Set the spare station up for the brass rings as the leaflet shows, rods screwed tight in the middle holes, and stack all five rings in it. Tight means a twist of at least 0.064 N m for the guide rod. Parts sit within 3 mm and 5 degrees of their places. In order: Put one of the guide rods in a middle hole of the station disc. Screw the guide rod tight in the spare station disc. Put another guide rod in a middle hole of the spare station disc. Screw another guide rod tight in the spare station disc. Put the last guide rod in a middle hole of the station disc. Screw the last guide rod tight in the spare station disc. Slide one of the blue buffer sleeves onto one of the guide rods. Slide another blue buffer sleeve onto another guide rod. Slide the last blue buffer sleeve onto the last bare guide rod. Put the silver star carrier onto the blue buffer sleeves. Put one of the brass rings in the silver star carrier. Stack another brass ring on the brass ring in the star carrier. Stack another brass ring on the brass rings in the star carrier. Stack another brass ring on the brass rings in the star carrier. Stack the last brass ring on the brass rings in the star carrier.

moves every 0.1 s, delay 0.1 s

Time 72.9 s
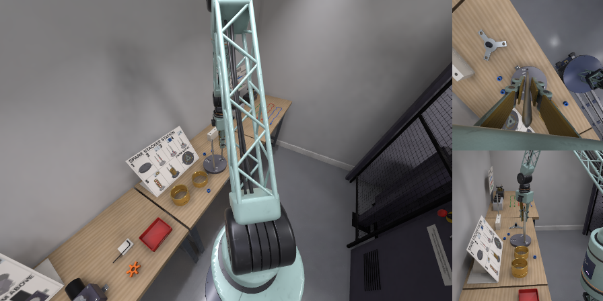C544 R491678450500600500531500405019e498488396

R500500500500457500500
R501500500500458500500
R500500500500458500500
R500500500500458500500
R500500500500457500500
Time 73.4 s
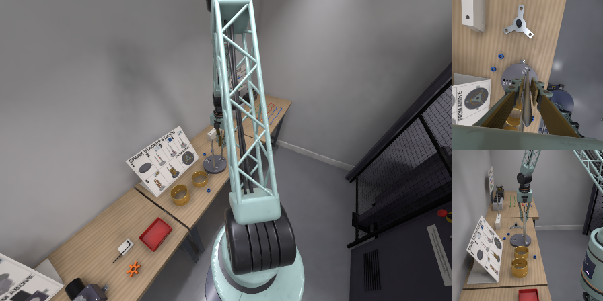C544 R491678450500600500589500454019e498488396

R500500500500466500500
R500500500500483500500
hold
hold
R500500500500501500481
hold
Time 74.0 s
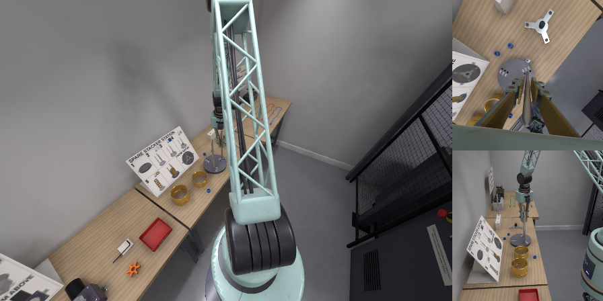C544 R491678450500600500600500490019e498488396

hold
hold
hold
hold
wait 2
R500500500500502500500
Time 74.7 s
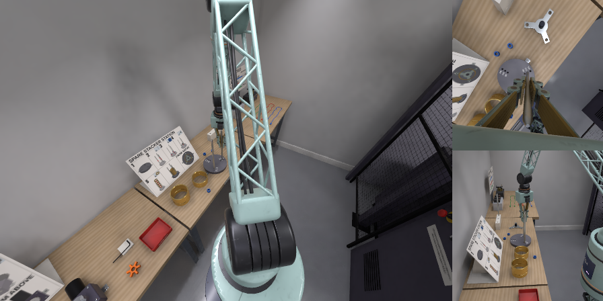C544 R491678450500600500599500490011e498488396

R500500500500517500500
R500500500500533500500
R500500500500541500500
R500500500500542500500
R500500500500542500500
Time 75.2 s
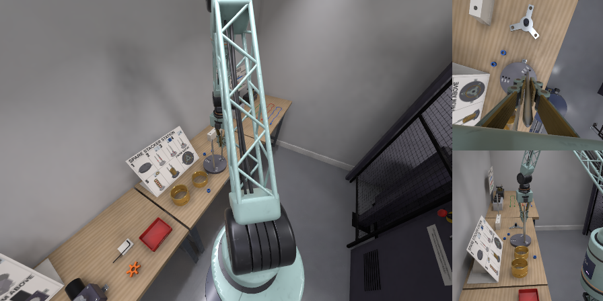C544 R490678450500600500588500453011e498488396

R501500500500542500500
R501500500500543500500
R500500500500543500500
R500500499500543500500
R500500499500542500500
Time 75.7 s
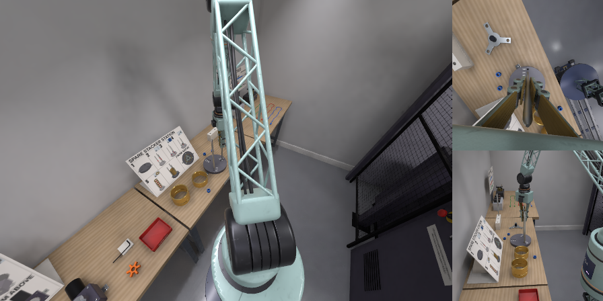C544 R490678450500600500531500405011e498488396

R501500500500542500500
R501500500500542500500
R501500500500543500500
R500500499500543500500
R500500499500543500500
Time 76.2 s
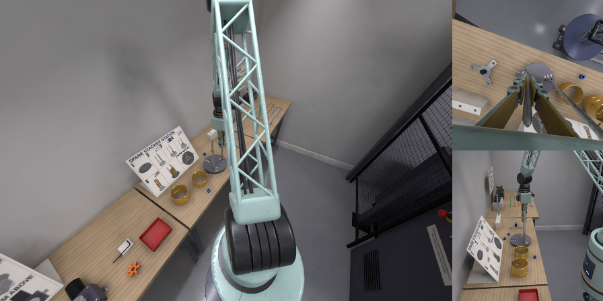C544 R490678450500600500456500410011e498488396

R500500499500542500500
R501500500500542500500
R501500500500542500500
R500500499500543500500
R500500499500543500500
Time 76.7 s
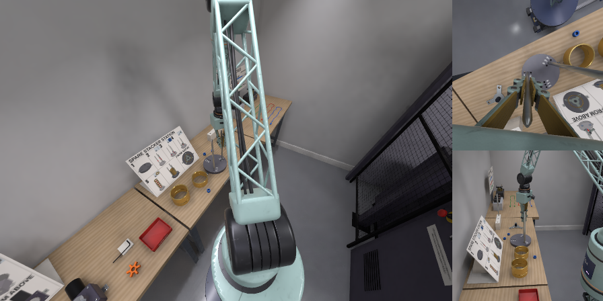C544 R491678450500600500406500465011e498488396

R500500499500543500500
R501500500500543501500
R501500500500542501500
R500500499500543500500
R500500499500543500500
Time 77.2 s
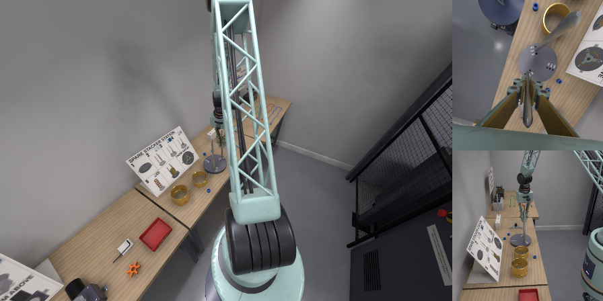C544 R491678450500600501409499540011e498488396

R500500500500542500500
R501500500499542501500
R500500500499542501500
R500500499500543500500
R500500499500543500500
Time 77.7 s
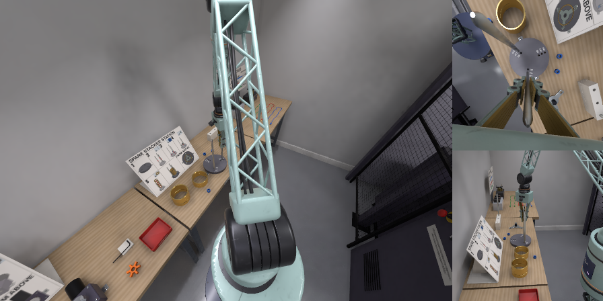C544 R491678450500600500462500593011e498488396

R500500500500543500500
R500500500500542500500
R500500500500542500500
R500500500500542500500
R500500500500543501500
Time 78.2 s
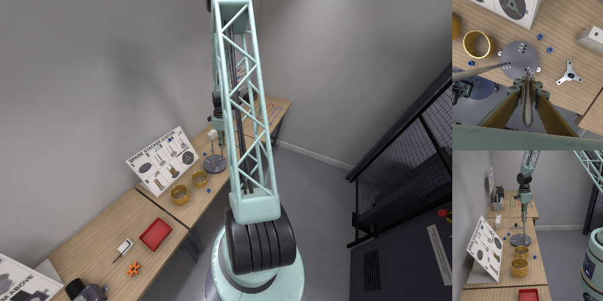C544 R490678450500600500538500593011e498488396

R500500500500542500500
R500500500500543500500
R500500500500536500500
R500500500500521500500
hold
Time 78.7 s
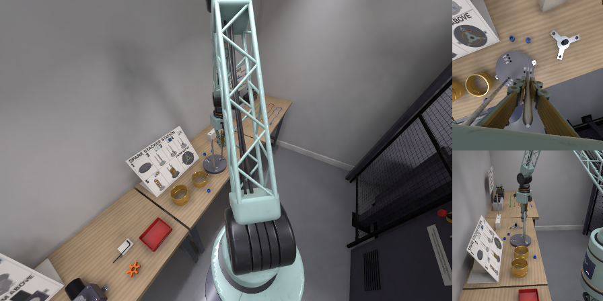C544 R490678450500600500588500548011e498488396

hold
R500500500500499500515
R500500500500500500508
hold
hold
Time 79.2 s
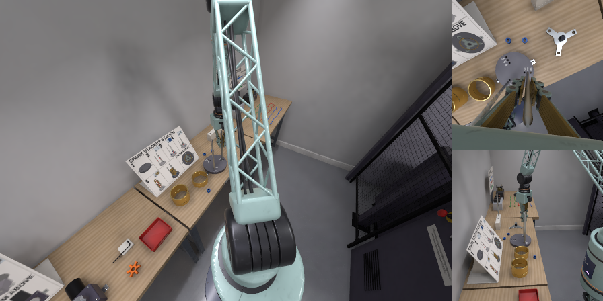C544 R490678450500600500593500538016e498488397

R500500500500498500500
R500500500500486500500
R500500500500470500500
R500500500500460500500
R500500500500457500500
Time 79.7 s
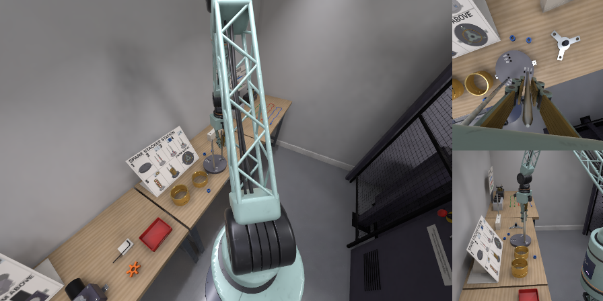C544 R490678450500600500583500555019e498488397

R500500500500457500500
R500500500500457500500
R500500499500458500500
R500500499500457500500
R500500500500457500500
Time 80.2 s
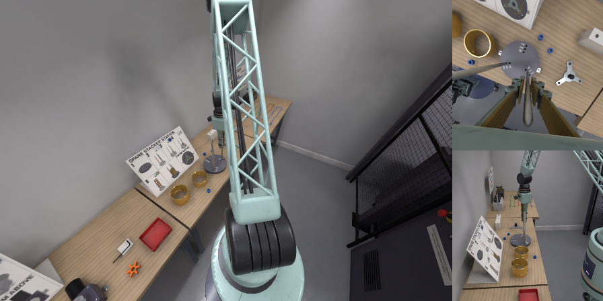C544 R490678450500600500521500598019e498488396

R500500501500458500500
R500500500500458500500
R500500500500458500500
R500500500500457500500
R500500500500457500500
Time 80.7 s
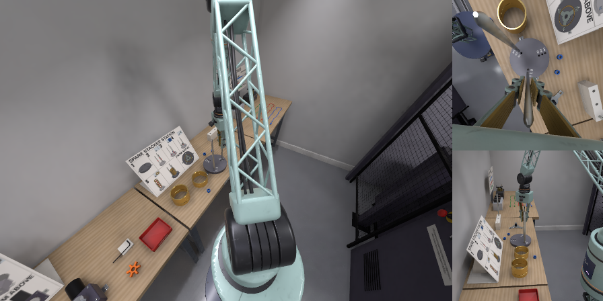C544 R490678450500600500454500589019e498488396

R500500500500458500500
R500500500500458500500
R500500500500458500500
R500500500500457499500
R500500500500457499500
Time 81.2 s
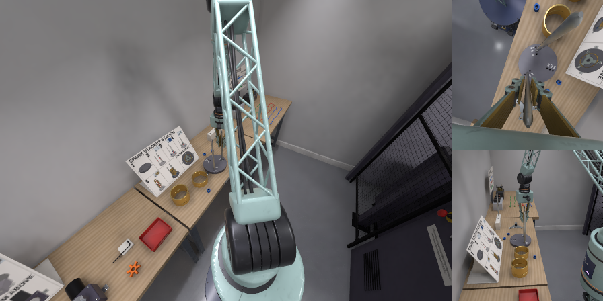C544 R490678450500600500403500525019e498488396

R500500500500458500500
R501500500500458500500
R501500500500457500500
R499500500500457500500
R500500500500457500500
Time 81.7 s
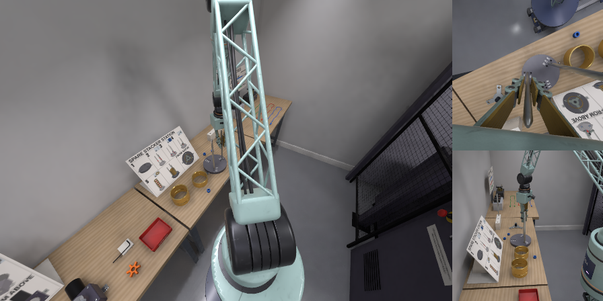C544 R491678450500600500413500450019e498488396

R500500500500458500500
R500500500500458500500
R500500500500457500500
R500500500500457500500
R500500500500457500500
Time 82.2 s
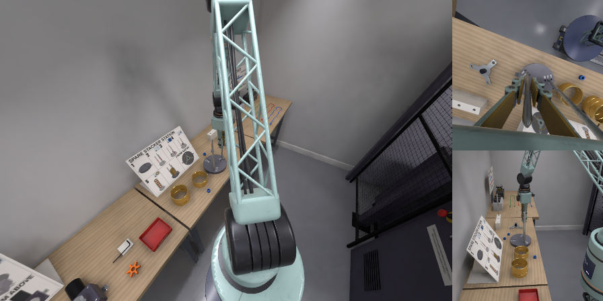C544 R490678450500600500465500406019e498488396

R500500500500458500500
R500500500500458500500
R500500500500458500500
R500500500500457500500
R500500500501457500500
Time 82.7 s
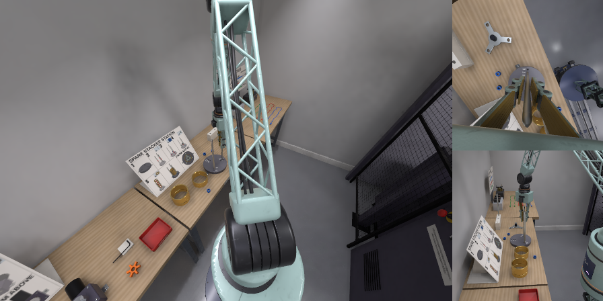C544 R490678450500600500547500412019e498488397

R500500500501457500500
R500500500500458500500
R500500500500458500500
R500500500500462500500
R500500499500476500500
